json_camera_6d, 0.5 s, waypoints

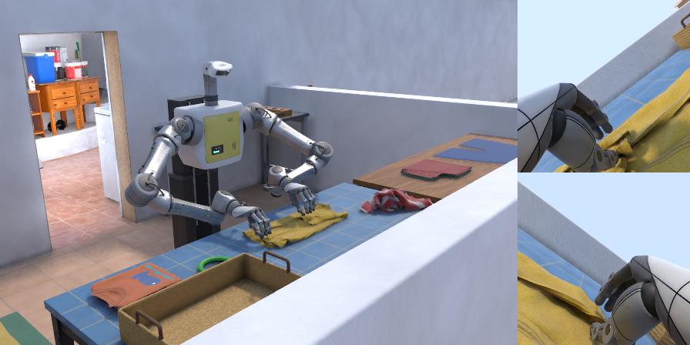R 21 235 1958, 48 85 -22, 52 -48 -70, 24, tips 15 31 134, 25 71 135, 6 71 135, -11 71 131. L 196 164 2136, 37 91 -21, -48 38 79, 24, tips 15 -31 134, 25 -71 136, 6 -71 135, -11 -71 131. Base. Camera 810, -3 -96 -28
{"right": {"position": [0.021, 0.235, 1.958], "rotation": [0.703, -0.222, 0.676, 0.524, -0.482, -0.703], "gripper": 0.024, "thumb": [0.015, 0.031, 0.134], "index": [0.025, 0.071, 0.135], "middle": [0.006, 0.071, 0.135], "ring": [-0.011, 0.071, 0.131]}, "left": {"position": [0.196, 0.164, 2.136], "rotation": [-0.796, 0.190, -0.575, -0.480, 0.379, 0.791], "gripper": 0.024, "thumb": [0.015, -0.031, 0.134], "index": [0.025, -0.071, 0.136], "middle": [0.006, -0.071, 0.135], "ring": [-0.011, -0.071, 0.131]}, "base": [0.000, 0.000, 0.000]}

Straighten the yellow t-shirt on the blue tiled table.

{"right": {"position": [-0.004, 0.152, 1.955], "rotation": [0.297, -0.222, 0.929, 0.892, -0.281, -0.353], "gripper": 0.025, "thumb": [0.015, 0.031, 0.134], "index": [0.025, 0.071, 0.135], "middle": [0.006, 0.072, 0.135], "ring": [-0.011, 0.070, 0.132]}, "left": {"position": [0.197, 0.080, 2.111], "rotation": [-0.971, 0.134, -0.198, -0.196, 0.030, 0.980], "gripper": 0.024, "thumb": [0.015, -0.031, 0.134], "index": [0.025, -0.071, 0.136], "middle": [0.006, -0.070, 0.135], "ring": [-0.011, -0.070, 0.132]}, "base": [0.000, 0.000, 0.000]}
